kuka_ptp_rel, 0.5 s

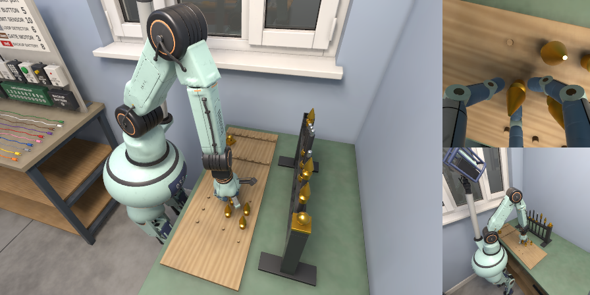R joints 15 27 139 69 14 25, 319 -40 45, 10 18 -98, -30 -93 -20, 36, tips 0 -26 146, 23 13 146, -23 13 147. Torso joints 304. Base. Camera 488 -555 787, -27 70 -67, 95 32 -5

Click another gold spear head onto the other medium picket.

PTP_REL {A1 0.03, A2 0.09, A3 0.01, A4 0.31, A5 -0.02, A6 -0.35}
GRIP(27.4)
SET_thumb({thumb_x 0.0, thumb_y 4.5, thumb_z 0.1})
SET_index({index_x -3.0, index_y -1.9, index_z 0.0})
SET_middle({middle_x 5.5, middle_y -3.4, middle_z -0.2})
